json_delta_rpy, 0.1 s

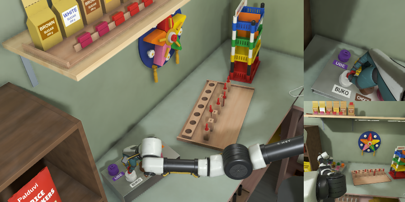R 743 -68 131, 16 14 -98, 83 -55 5, 0, tips 16 37 124, 17 56 125, 6 45 63, -10 43 56, -22 42 51. Base. Camera 228 701 1250, 33 -69 -65, -93 -35 -10

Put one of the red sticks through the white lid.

{"arm": {"position": {"x": 0.1, "y": 0.0, "z": 13.8}, "grip": 0.05, "thumb": {"thumb_x": -0.1, "thumb_y": -2.7, "thumb_z": 0.1}, "index": {"index_x": -0.1, "index_y": 2.5, "index_z": 0.1}}}
